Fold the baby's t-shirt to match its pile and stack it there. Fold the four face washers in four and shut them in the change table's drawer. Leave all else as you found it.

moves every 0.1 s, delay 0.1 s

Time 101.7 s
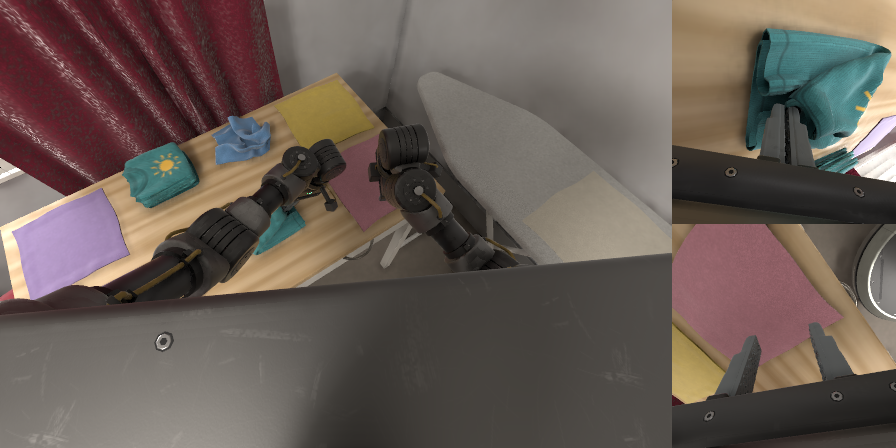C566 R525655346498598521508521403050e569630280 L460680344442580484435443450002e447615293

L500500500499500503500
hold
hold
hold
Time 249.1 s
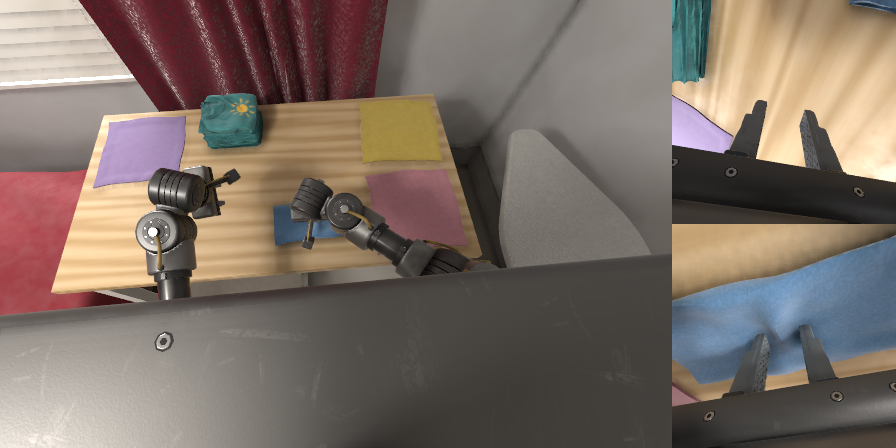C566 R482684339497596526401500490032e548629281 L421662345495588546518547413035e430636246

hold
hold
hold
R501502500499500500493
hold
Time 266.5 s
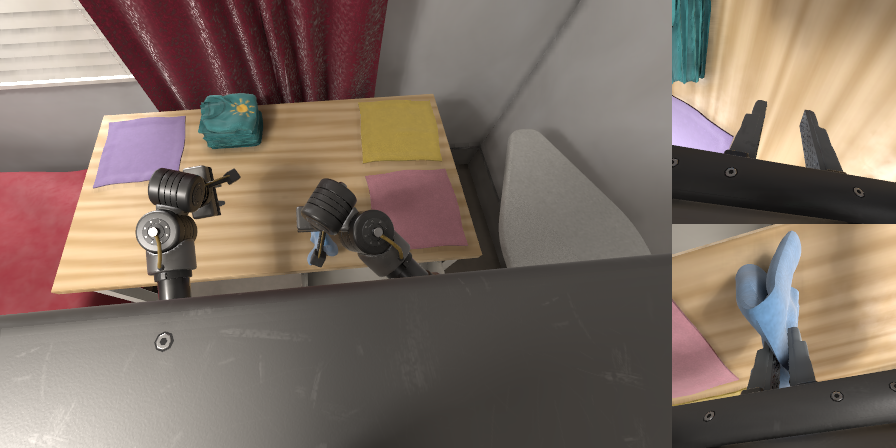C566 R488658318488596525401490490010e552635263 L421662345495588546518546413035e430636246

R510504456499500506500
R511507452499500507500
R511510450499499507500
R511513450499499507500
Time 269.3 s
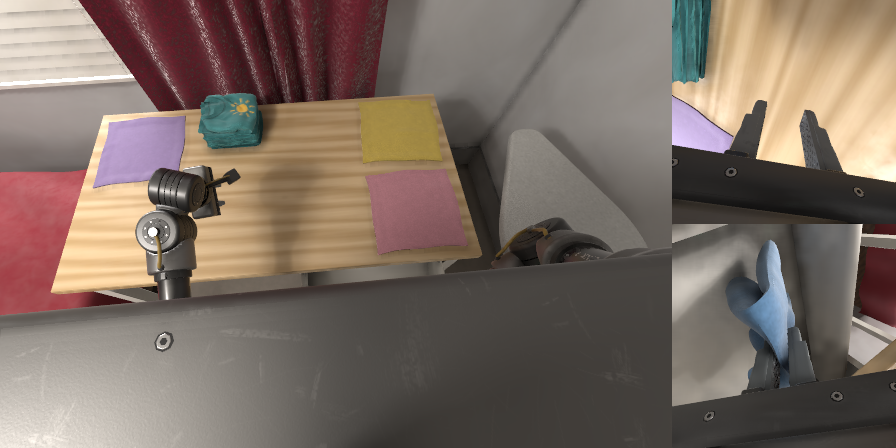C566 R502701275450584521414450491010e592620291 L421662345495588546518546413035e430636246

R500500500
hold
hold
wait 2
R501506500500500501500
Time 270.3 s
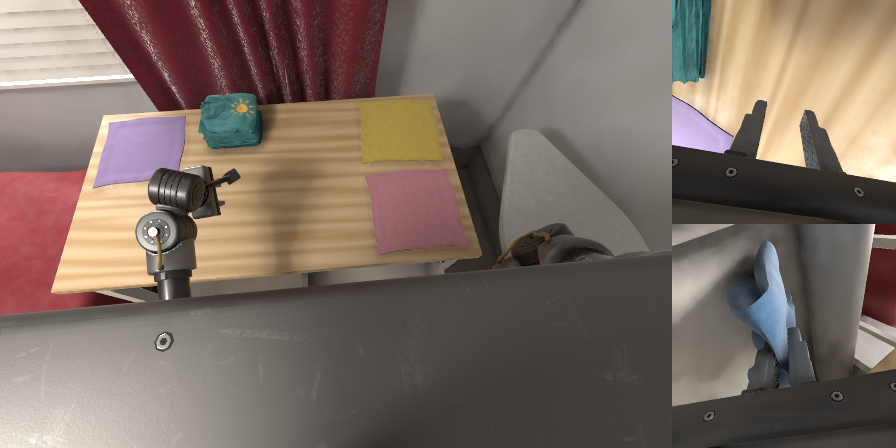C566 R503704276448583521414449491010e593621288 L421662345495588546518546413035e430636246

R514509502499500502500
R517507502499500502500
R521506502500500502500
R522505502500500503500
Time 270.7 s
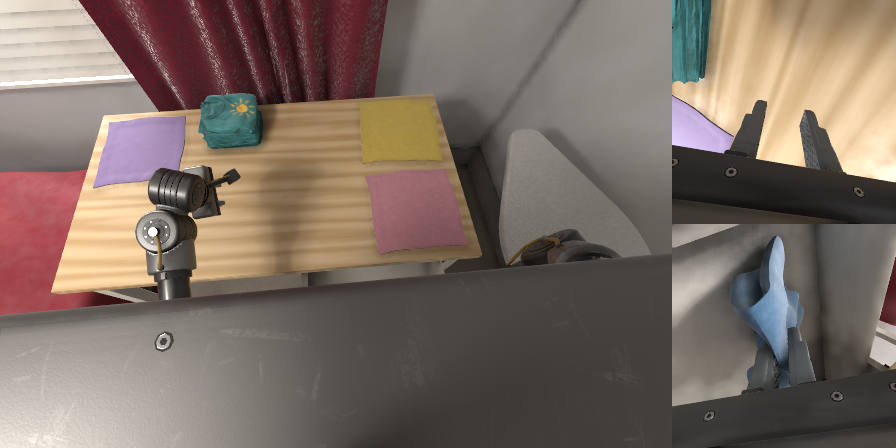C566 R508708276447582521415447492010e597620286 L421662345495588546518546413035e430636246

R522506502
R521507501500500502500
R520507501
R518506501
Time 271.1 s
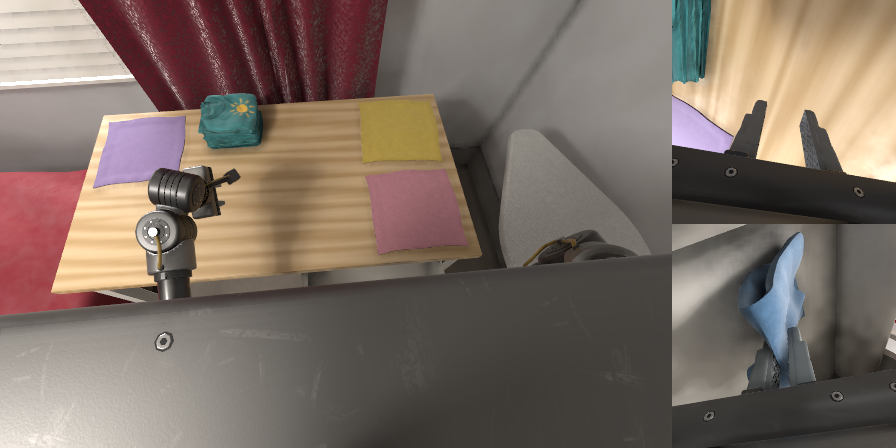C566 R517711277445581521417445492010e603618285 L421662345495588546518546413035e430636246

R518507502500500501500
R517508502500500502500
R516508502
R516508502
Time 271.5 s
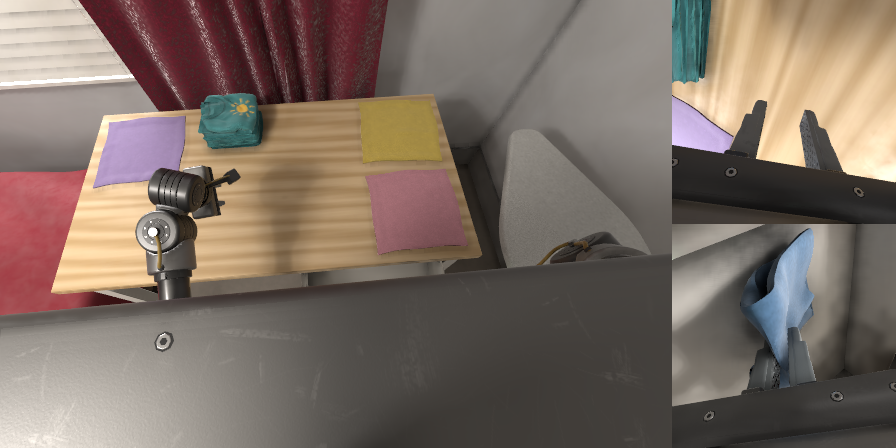C566 R524714278444580521417444492010e607616283 L421662345495588546518546413035e430636246

R515508502500500501500
R514509501e507500491
R513510501e506501490
R513511500499500501500
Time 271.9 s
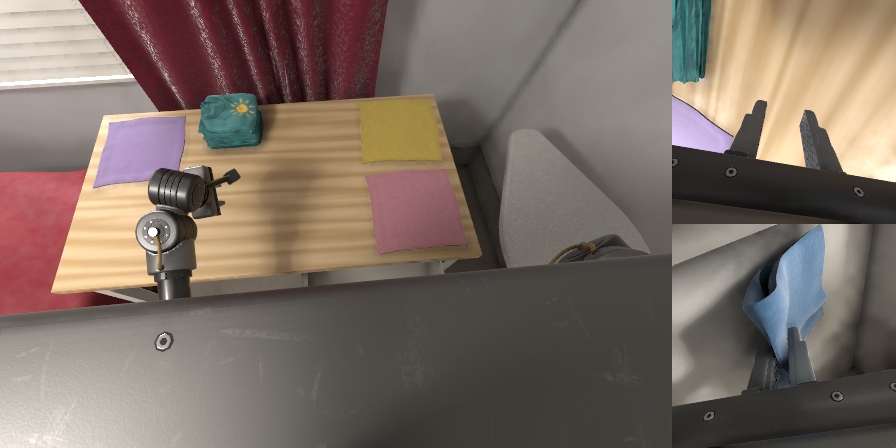C566 R530717278443579521418443492010e609616281 L421662345495588546518546413035e430636246

R511510501500500502500
R507506501
hold
R500500500
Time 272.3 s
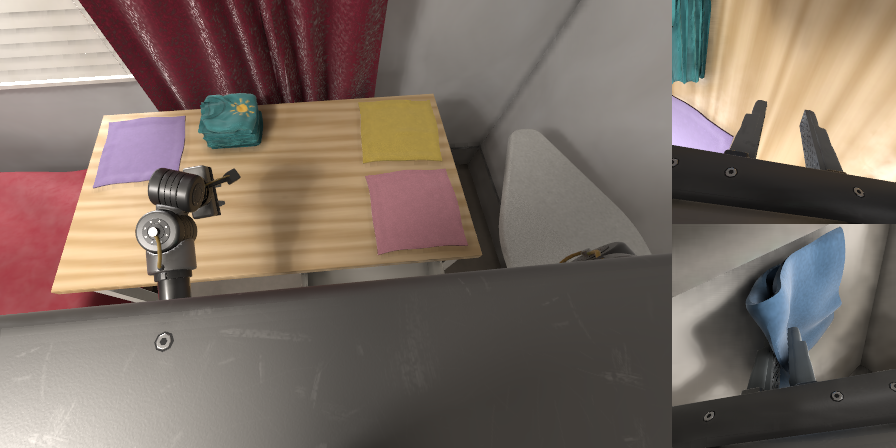C566 R535721279442579521419442492010e610616279 L421662345495588546518546413035e430636246

hold
hold
R502501500500500493510
R504502501501500487524
R506501501501500485500
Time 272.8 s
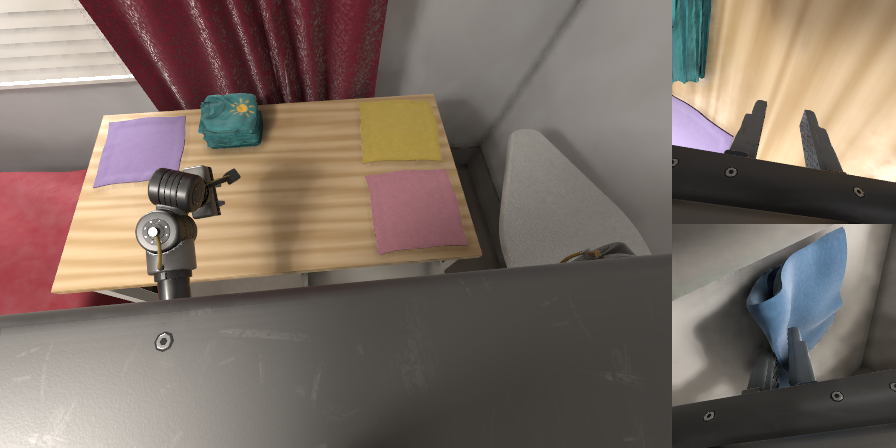C566 R535721279445581521417445492012e610616279 L421662345495588546518546413035e430636246

R508502500501500486529
R511502501501500485500
R513501502502500484532
R514500502502500485500
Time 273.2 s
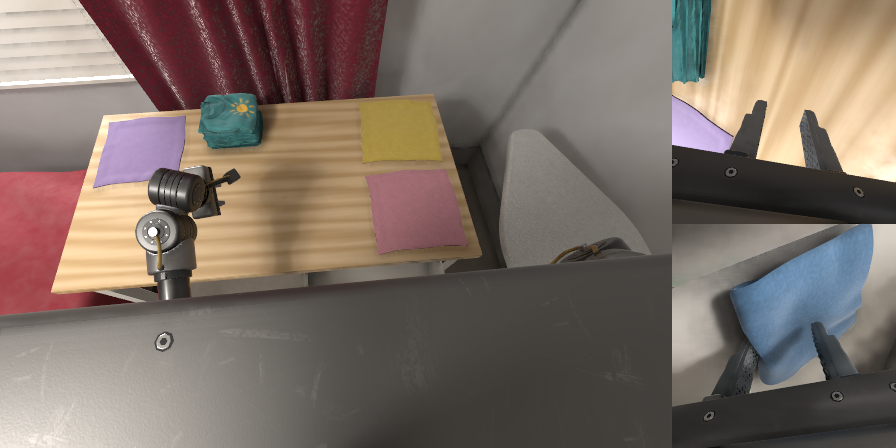C566 R538722279462590522407463491056e609616281 L421662345495588546518546413035e430636246

R514500501501500487500
R509500501500500492500
hold
R500494500
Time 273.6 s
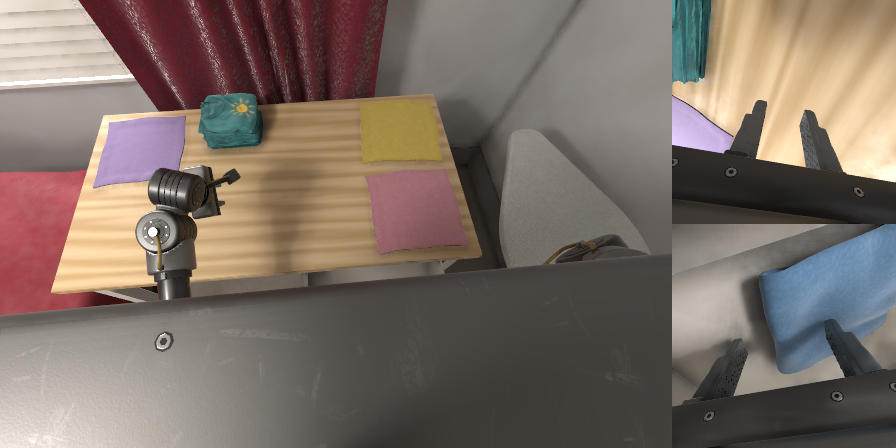C566 R543722280478595524402480490080e608616282 L421662345495588546518546413035e430636246

R499487499
R498481499
R498479499
R495476500
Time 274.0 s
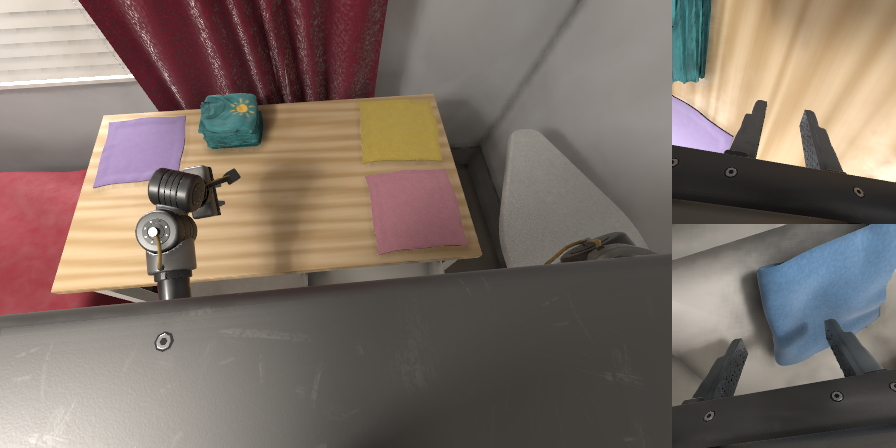C566 R543718280479595524402480491080e610614283 L421662345495588546518546413035e430636246

R492474500e504493508
R489471499
R485468499
R482465498
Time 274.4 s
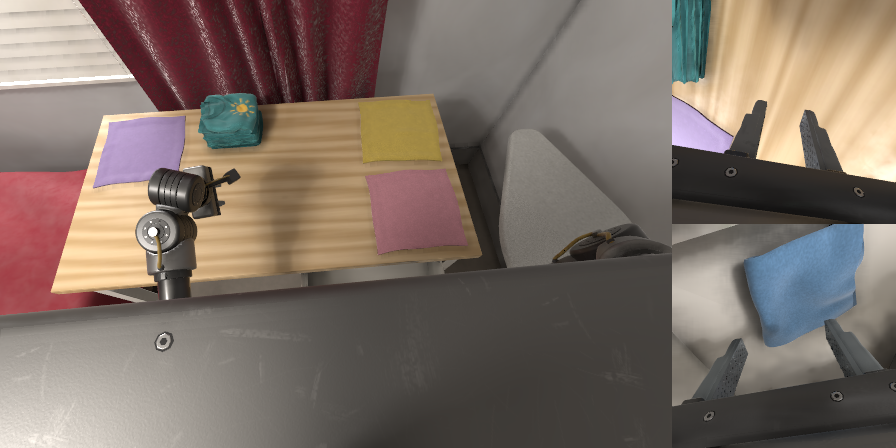C566 R540707279479595524402480490080e612611286 L421662345495588546518546413035e430636246

R481466498
R487477499
R494491500
hold
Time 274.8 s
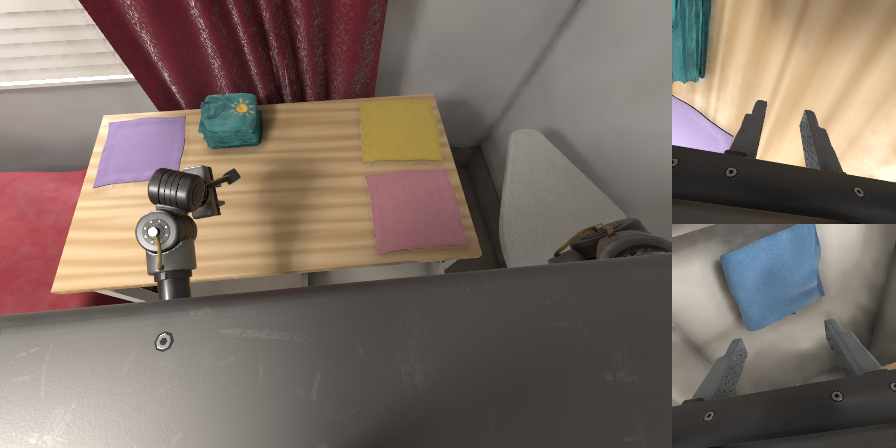C566 R534694279479595524402480491080e612610288 L421662345495588546518547413035e430636246

hold
hold
R493509503504496498494
R486518506507493497487
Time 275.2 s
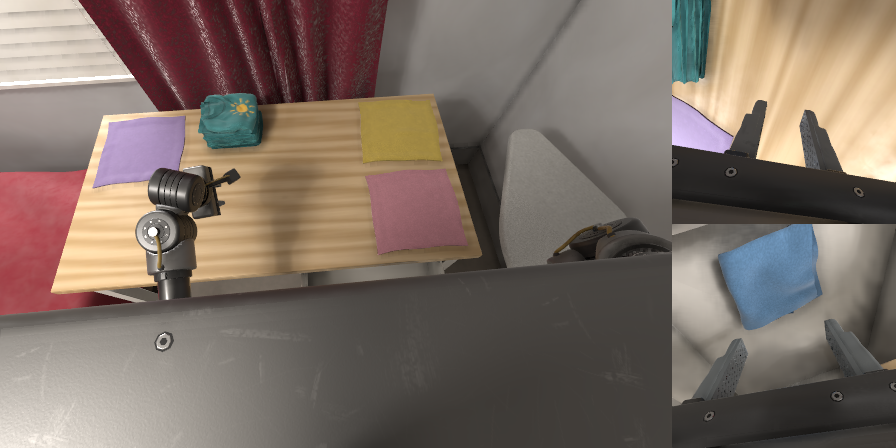C566 R533694279479595524402480491080e612611288 L421662345495588546518546413035e430636246

R483523508509492497500
R484523509509492497481
R485522509510491497500e473515498
R486522510509491497497e477515493
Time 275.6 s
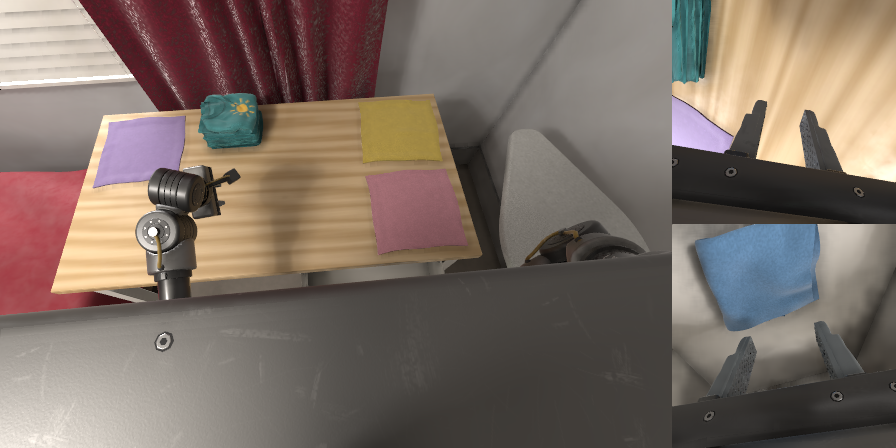C566 R528702282479593532403486479060e602617288 L421662345495588546518546413035e430636246

R488521510508492498500e481512493
R489521511506494499496
R489521512505495499500
R489521512504495499497
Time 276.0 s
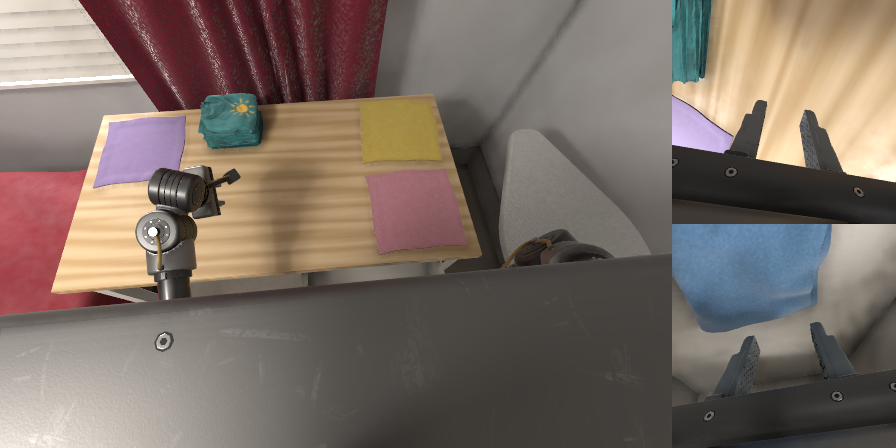C566 R523711286478589540406492467053e593622286 L421662345495588546518547413035e430636246

R490521512504494500500
R492519512504495500500
R495512508503497500500
hold
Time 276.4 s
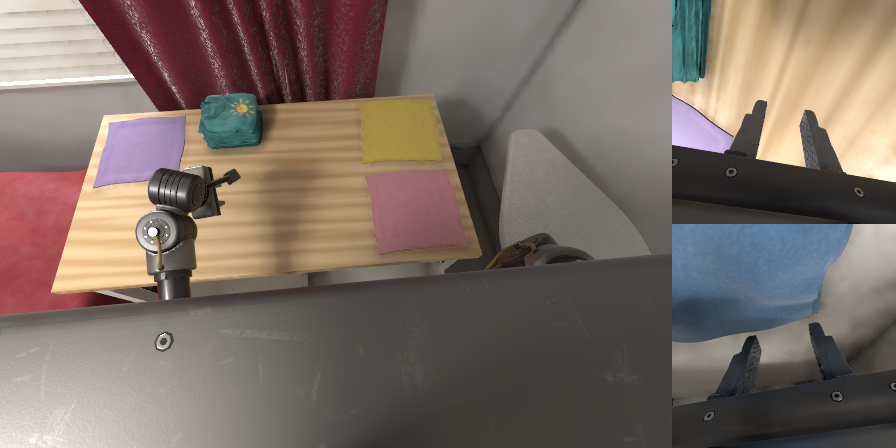C566 R518720291476587543409495459050e587624286 L421662345495588546518546413035e430636246

hold
R500500500
hold
R500503500
R499507499499500501500
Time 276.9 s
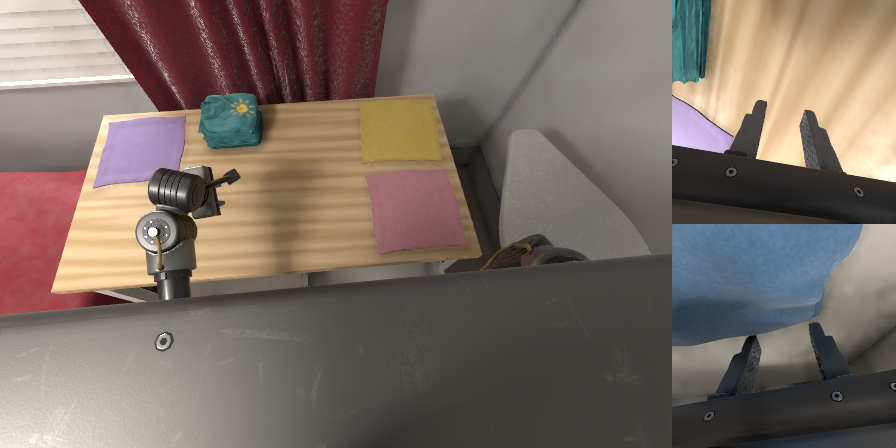C566 R518721292475586544409495459050e586625285 L421662345495588546518546413035e430636246

R499509499
R500509499
R500507499
hold
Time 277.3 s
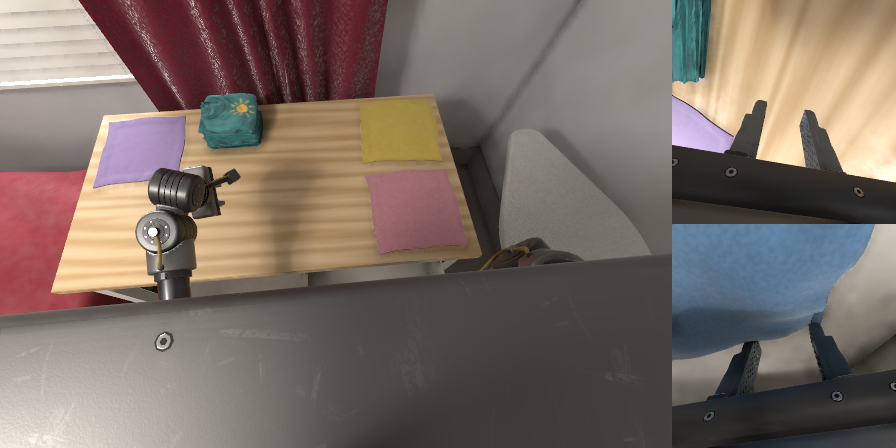C566 R518725291475586543409494459050e585626284 L421662345495588546518546413035e430636246

hold
R501502500
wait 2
R500502499500500501496
R499502499500500501490
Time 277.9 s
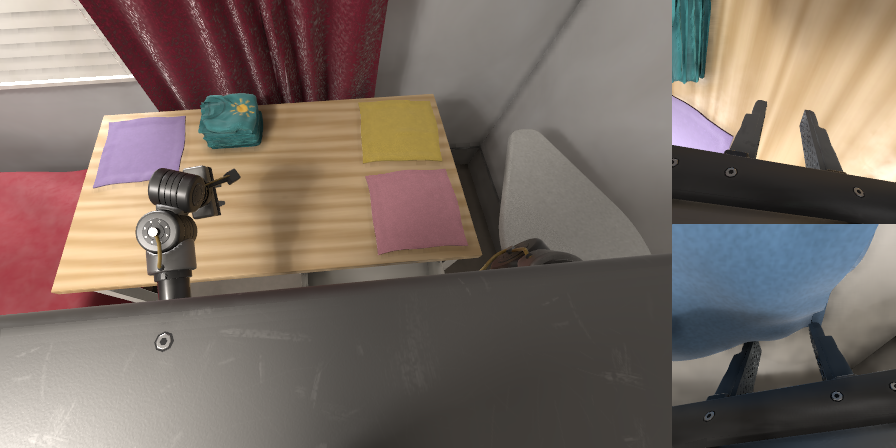C566 R518725292475586544409494459050e585626284 L421662345495588546518546413035e430636246

R498502499
R497502499499499501497
R497502498
R498502499499500501496
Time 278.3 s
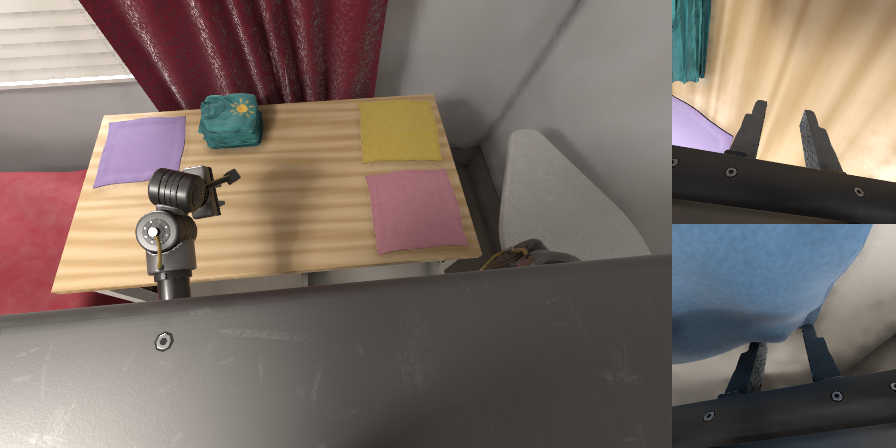C566 R517725291473586543409493458037e584626284 L421662345495588546518547413035e430636246

R497502498499500501500
R497502498499500501496
R497502498499500501500
R498502499499500501496
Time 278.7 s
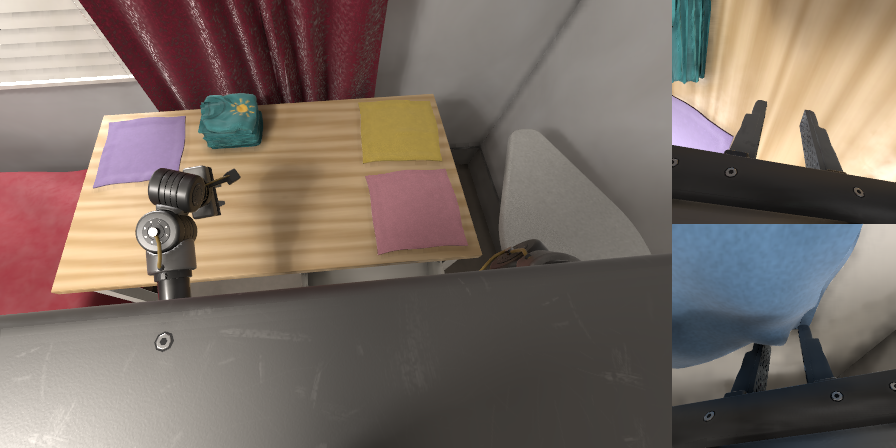C566 R516725291473586543409492459029e584626284 L421662345495588546518547413035e430636246

R498502499499500502500
R498502499499500502496
R497502498499500502500
R497502498499500502495
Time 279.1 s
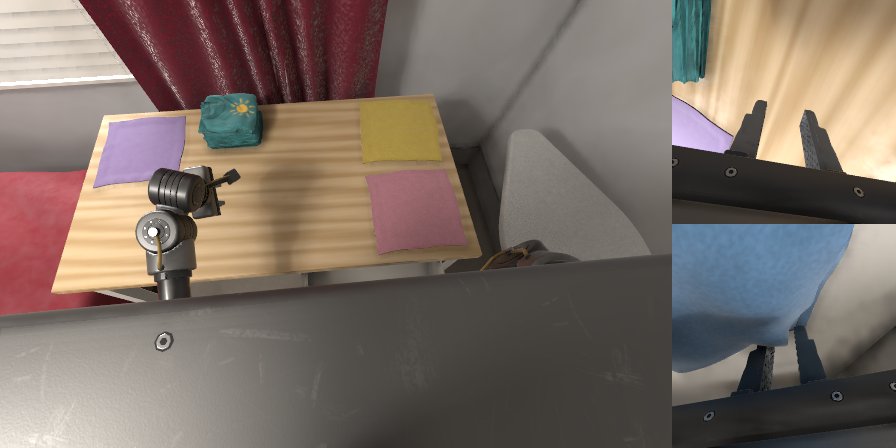C566 R515725290471586542409490459022e584626283 L421662345495588546518547413035e430636246

R497502499498500502500
R498502499498500503497
R498502499498499503500
R498502499499499503500
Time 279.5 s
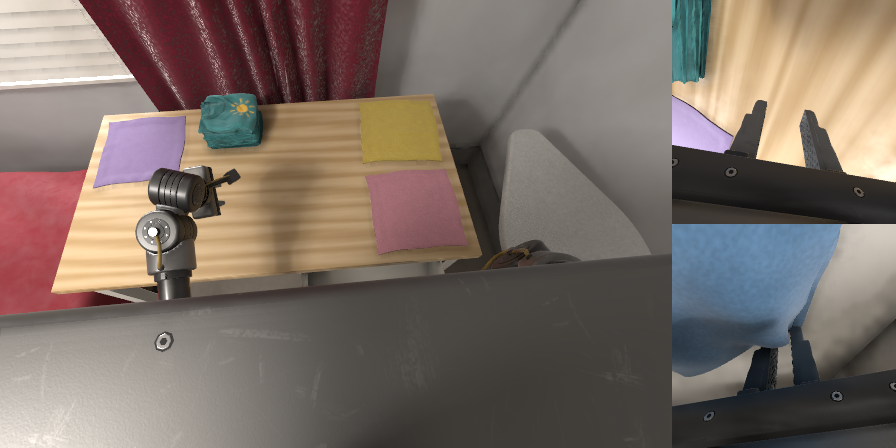C566 R514725290468586541410486459015e585626283 L421662345495588546518547413035e430636246

R499502499499500502500
hold
hold
R500498500
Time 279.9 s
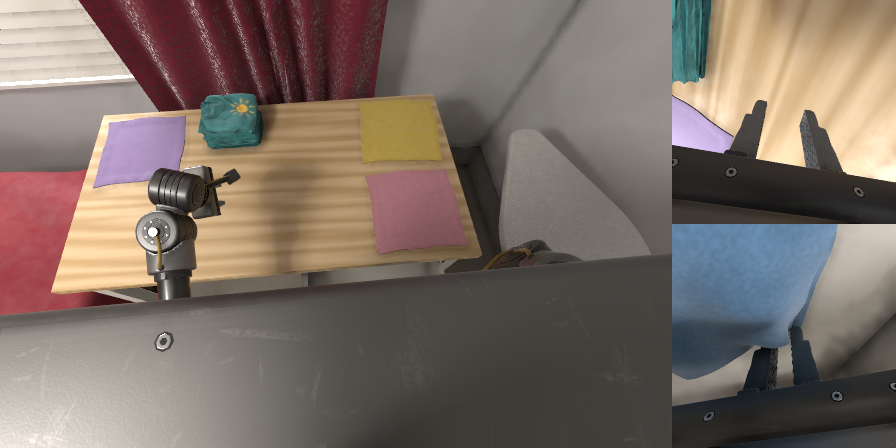C566 R514725290466585540410484459015e585626283 L421662345495588546518546413035e430636246

R500494500
R500487500
R500481499499500500508
R504478497498503499500
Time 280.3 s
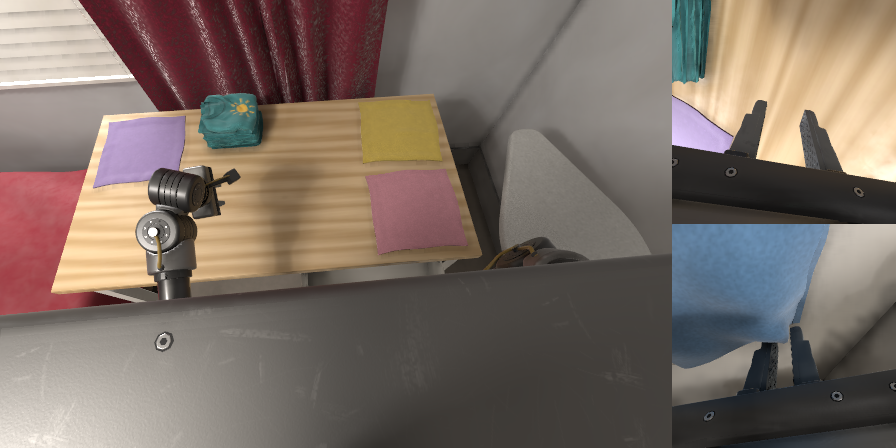C566 R514721290466585540410483459014e587625284 L421662345495588546518546413035e430636246

R508477495497505498517
R510476493496506497500
R511476492496507497510
R510476492496507497500
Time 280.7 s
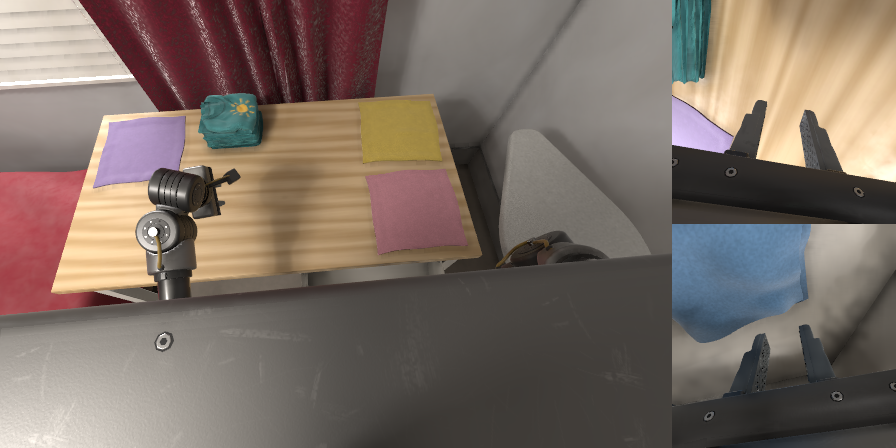C566 R517711287471588538407485466038e592622286 L421662345495588546518547413035e430636246

R510478493496506498500
R506486496498504499500
R503495498499502499500
hold
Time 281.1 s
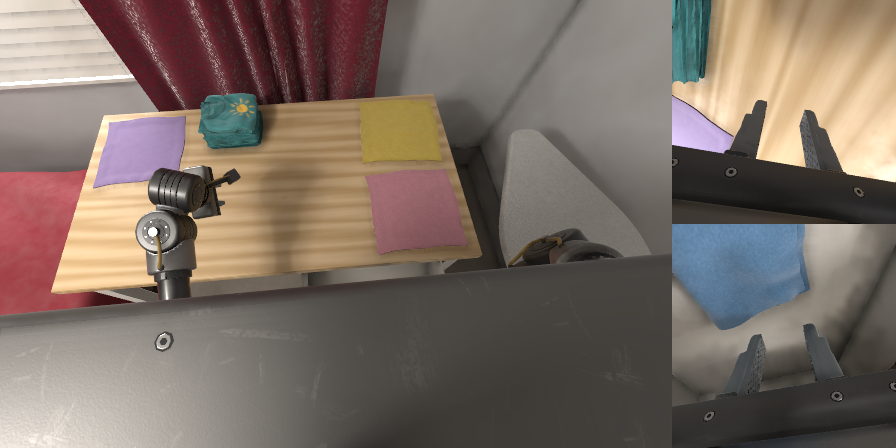C566 R520704285476590536405486473040e597620287 L421662345495588546518547413035e430636246

hold
hold
R491513498502498494497
R482524495503497488493
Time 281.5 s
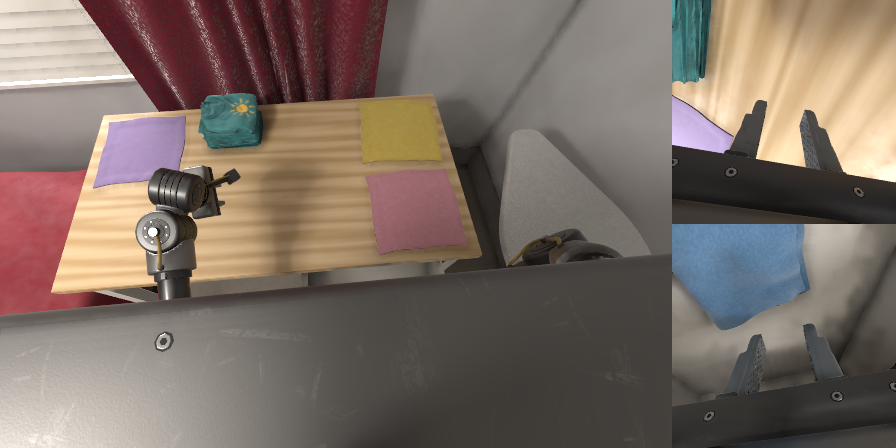C566 R520705285477591536405487473040e597620286 L421662345495588546518546413035e430636246

R477529494503496485500
R480527495503496484497
R486524497503496484500
R491521498503496485500
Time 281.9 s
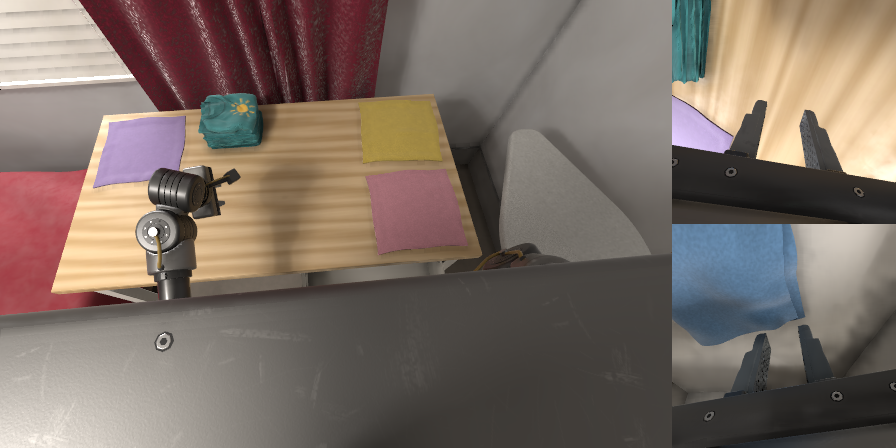C566 R513716283494592539406508468030e581627282 L421662345495588546518546413035e430636246

R496518499502498490500
R499516499
R500514499
R501511500
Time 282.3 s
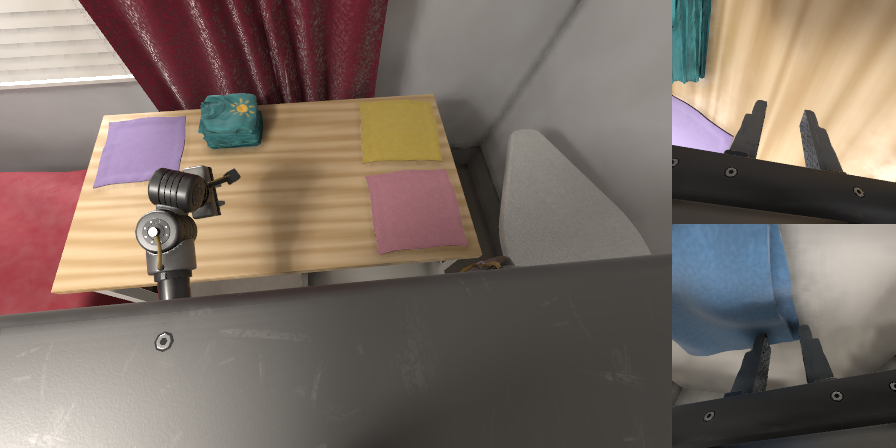C566 R511723283504591542408519466030e571631277 L421662345495588546518546413035e430636246

R500507499
R500503500500499500493
R501503500
R502503501499500501490
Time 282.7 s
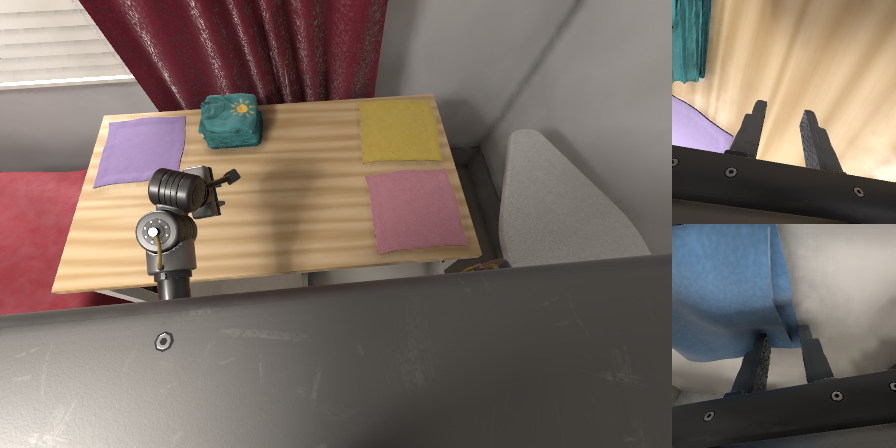C566 R511725283504591542408520465024e569632276 L421662345495588546518547413035e430636246

R503503501499500501493
R503503501500500501490
R504503501
R504504501499500500496
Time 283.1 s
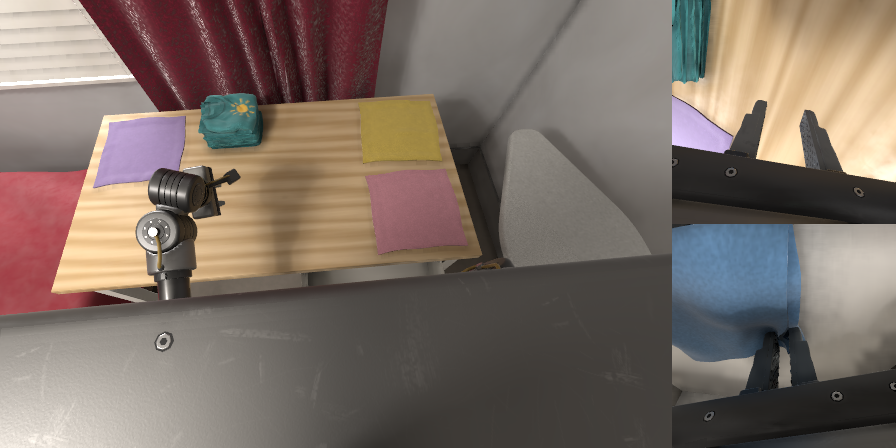C566 R511725283503591542408519466011e570631277 L421662345495588546518547413035e430636246

R504504502499500500500
R504504501499500500495
R505504502
R505504502500500500500
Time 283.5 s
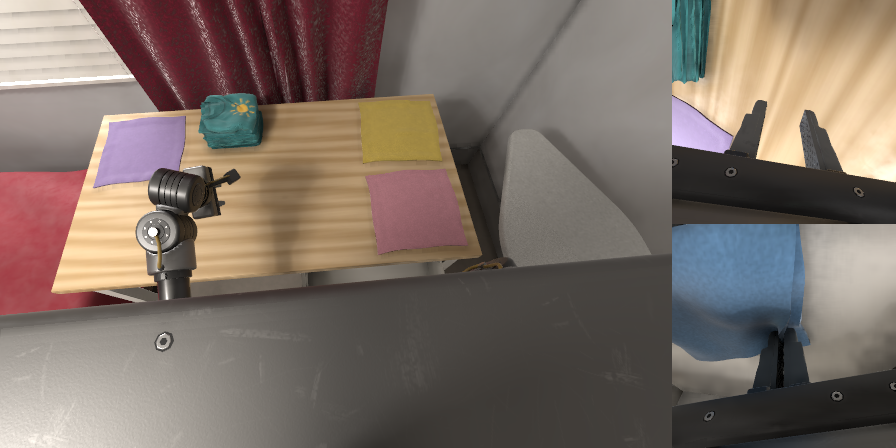C566 R512725284503591541408519466003e571631277 L421662345495588546518547413035e430636246

hold
R504504501
hold
hold
hold
